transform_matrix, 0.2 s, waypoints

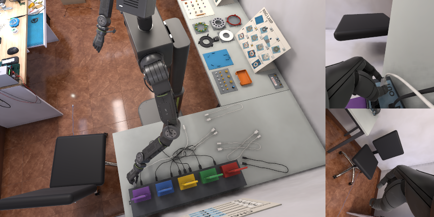R 337 -341 1039, 39 -18 -90, 42 91 0, 15, tips 13 20 105, 13 59 105, 6 37 62, -8 34 55, -18 33 50. L 367 584 821, 7 71 -70, -100 5 -5, 3, tips 14 -28 104, 14 -51 105, 6 -37 54, -8 -36 47, -18 -35 43. Base. Camera 187 657 2103, -11 -36 -93, -95 32 -1
right matrix: -0.818 0.422 0.390 0.337 0.383 0.906 -0.177 -0.341 -0.428 0.004 -0.904 1.039; gripper: 0.015; thumb: 0.013 0.020 0.105; index: 0.013 0.059 0.105; middle: 0.006 0.037 0.062; ring: -0.008 0.034 0.055; little: -0.018 0.033 0.050
left matrix: -0.002 -0.998 0.069 0.367 -0.701 0.051 0.712 0.584 -0.714 -0.048 -0.699 0.821; gripper: 0.003; thumb: 0.014 -0.028 0.104; index: 0.014 -0.051 0.105; middle: 0.006 -0.037 0.054; ring: -0.008 -0.036 0.047; little: -0.018 -0.035 0.043
base: 0.000 0.000 0.000

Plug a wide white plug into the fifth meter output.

right matrix: -0.813 0.429 0.392 0.337 0.391 0.903 -0.178 -0.340 -0.431 0.009 -0.902 1.039; thumb: 0.013 0.020 0.104; middle: 0.006 0.036 0.061; little: -0.018 0.033 0.049
left matrix: -0.001 -0.998 0.068 0.367 -0.699 0.050 0.713 0.587 -0.715 -0.047 -0.698 0.822; gripper: 0.000; thumb: 0.018 -0.062 0.085; index: 0.020 -0.017 0.085
